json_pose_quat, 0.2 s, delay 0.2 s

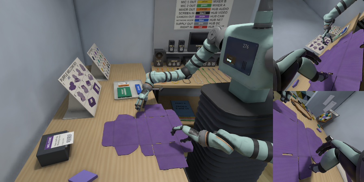R 510 -127 56, 19 16 -97, 64 73 25, 38, tips 13 14 104, 18 64 105, 4 64 105. L 364 122 52, 41 -39 -83, -65 51 -56, 37, tips 13 -14 105, 18 -64 105, 4 -64 105. Base. Camera 600 625 590, -8 -87 -48, -100 10 -2
{"right": {"position": [0.510, -0.127, 0.056], "rotation": [0.059, 0.352, 0.928, 0.110], "gripper": 0.038, "thumb": [0.013, 0.014, 0.104], "index": [0.018, 0.064, 0.105], "middle": [0.004, 0.064, 0.105]}, "left": {"position": [0.364, 0.122, 0.052], "rotation": [0.106, -0.409, 0.864, -0.276], "gripper": 0.037, "thumb": [0.013, -0.014, 0.105], "index": [0.018, -0.064, 0.105], "middle": [0.004, -0.064, 0.105]}, "base": [0.000, 0.000, 0.000]}

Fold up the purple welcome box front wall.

{"right": {"position": [0.512, -0.083, 0.050], "rotation": [0.030, 0.180, 0.982, 0.057]}, "left": {"position": [0.279, 0.071, 0.042], "rotation": [0.102, -0.291, 0.894, -0.325], "thumb": [0.013, -0.014, 0.104]}}
